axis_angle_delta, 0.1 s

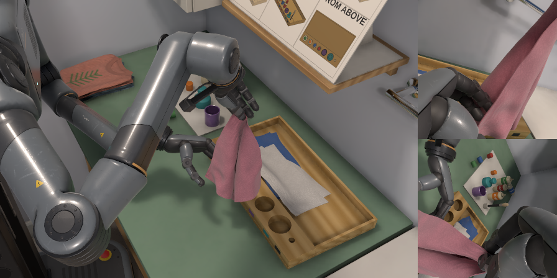R 526 -229 347, 50 -20 -84, -4 97 -25, 0, tips 21 53 119, 25 63 128, 6 39 119, -13 48 121. L 464 -201 151, 22 -86 -45, -97 -25 0, 42, tips 17 -17 123, 26 -76 125, 6 -76 124, -15 -77 121. Camera 261 -930 991, 19 70 -69, 96 -27 -1

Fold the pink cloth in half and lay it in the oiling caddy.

right position: 0.0 0.0 0.0; gripper: 0.0; thumb: 0.1 2.2 -1.4; index: -0.3 -3.7 -1.6; middle: 0.0 -0.1 -0.1; ring: 0.0 0.0 0.0
left position: 0.1 -0.2 0.0; gripper: 4.2; thumb: 0.0 0.0 0.0; index: 0.0 0.1 0.0; middle: 0.0 0.0 0.0; ring: 0.0 0.0 0.0
